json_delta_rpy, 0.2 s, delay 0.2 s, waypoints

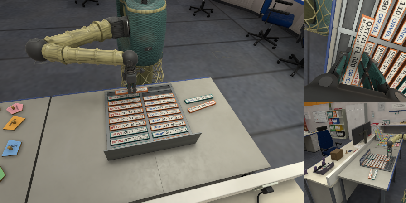R 528 -187 84, -1 -1 -100, 100 -4 -1, 29. Base. Camera 1237 -272 817, -61 20 -77, 25 97 5

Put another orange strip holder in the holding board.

{"arm": {"position": {"x": 1.2, "y": 120.4, "z": -4.1}, "rotation": {"roll": 0.9, "pitch": -0.3, "yaw": -0.4}, "grip": 0.17}, "base": {"forward": -0.1, "left": 0.0, "turn_left": 0.0}}
